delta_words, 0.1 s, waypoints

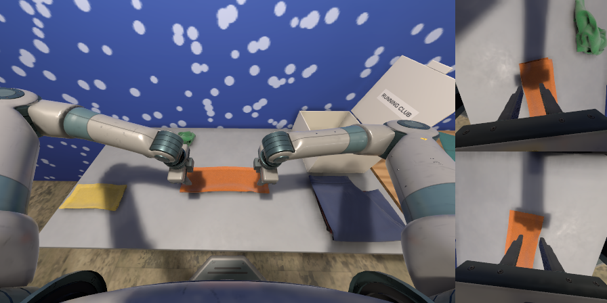R 135 553 339, 0 97 23, -1 23 -97, 44. L -162 552 340, 0 97 23, 1 -23 97, 44. Base. Head 0 49. Camera 689, 0 75 66, 100 0 0

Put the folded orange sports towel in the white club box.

R up 3 away 1 tipnear 1 L up 3 away 1 tipnear 1 B500500500 E501496
